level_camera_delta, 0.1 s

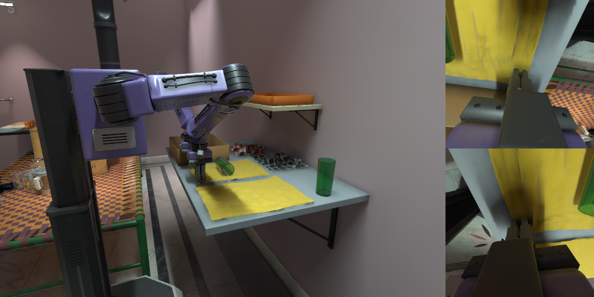R -96 377 923, 0 100 1, 95 0 32, 9. L -151 377 1082, 0 100 -1, -95 0 -32, 6. Base. Camera 1191, 0 26 97, 100 1 0

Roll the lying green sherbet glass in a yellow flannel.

R504485501500500500498 L504484502500500500498 B500500500
